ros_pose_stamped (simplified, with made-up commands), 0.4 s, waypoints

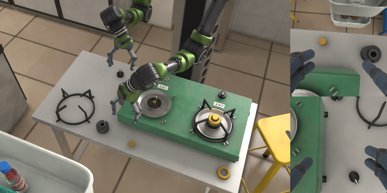R 504 -35 173, 38 16 -91, 38 -92 0, 87, tips 0 -53 145, 12 52 147, -12 52 147. L 694 155 142, 35 11 -93, 28 -96 -1, 80, tips 0 49 145, 12 -48 147, -12 -48 147. Base. Camera 1209 673 1211, -48 -38 -79, -63 77 1
right_pose: {position: {x: 0.5036, y: -0.0346, z: 0.1732}, orientation: {x: -0.959, y: -0.190, z: -0.207, w: 0.042}}
right_gripper: {position: 0.0874}
right_thumb: {thumb_x: 0.0000, thumb_y: -0.0527, thumb_z: 0.1454}
right_index: {index_x: 0.0115, index_y: 0.0516, index_z: 0.1468}
right_middle: {middle_x: -0.0115, middle_y: 0.0521, middle_z: 0.1468}
left_pose: {position: {x: 0.6941, y: 0.1547, z: 0.1417}, orientation: {x: -0.973, y: -0.139, z: -0.184, w: 0.031}}
left_gripper: {position: 0.0800}
left_thumb: {thumb_x: 0.0000, thumb_y: 0.0492, thumb_z: 0.1454}
left_index: {index_x: 0.0115, index_y: -0.0480, index_z: 0.1469}
left_middle: {middle_x: -0.0115, middle_y: -0.0480, middle_z: 0.1469}
base: {forward: 0.0000, left: 0.0000, turn_left: 0.000}

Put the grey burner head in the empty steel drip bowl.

right_pose: {position: {x: 0.5025, y: -0.0492, z: 0.1728}, orientation: {x: -0.959, y: -0.189, z: -0.209, w: 0.039}}
right_gripper: {position: 0.0885}
right_thumb: {thumb_x: 0.0000, thumb_y: -0.0534, thumb_z: 0.1453}
right_index: {index_x: 0.0115, index_y: 0.0524, index_z: 0.1466}
right_middle: {middle_x: -0.0115, middle_y: 0.0527, middle_z: 0.1468}
left_pose: {position: {x: 0.7419, y: 0.0595, z: 0.0778}, orientation: {x: -0.985, y: -0.017, z: -0.174, w: 0.004}}
left_gripper: {position: 0.0805}
left_thumb: {thumb_x: 0.0000, thumb_y: 0.0492, thumb_z: 0.1453}
left_index: {index_x: 0.0115, index_y: -0.0485, index_z: 0.1465}
left_middle: {middle_x: -0.0115, middle_y: -0.0485, middle_z: 0.1465}
base: {forward: 0.0001, left: 0.0000, turn_left: 0.000}
